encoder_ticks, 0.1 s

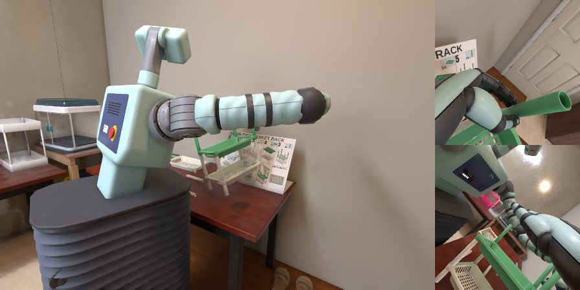R joints 96 72 -74 79 -54 114 49, 500 -199 970, -25 41 -88, -47 74 48, 25, tips 47 87 62, 22 120 82, 4 129 86. L joints 80 23 -22 58 124 -91 65, 625 -35 947, -61 -74 -27, -78 51 35, 12, tips 7 -23 103, 20 -44 105, 7 -52 106. Torso joints 133. Base. Camera -189 -716 1109, 63 74 -24, 76 -64 2
3140,2865,1201,2944,1428,3341,2608,25,47,87,62,22,120,82,4,129,86,2954,2315,1799,2708,3464,1014,2792,12,7,-23,103,20,-44,105,7,-52,106,133,0,0,2048

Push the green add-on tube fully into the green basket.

3136,2865,1200,2943,1430,3343,2606,25,47,87,63,22,120,82,4,130,85,3012,2360,1773,2710,3521,945,2922,0,16,-38,100,18,-38,103,5,-41,101,134,0,0,2048
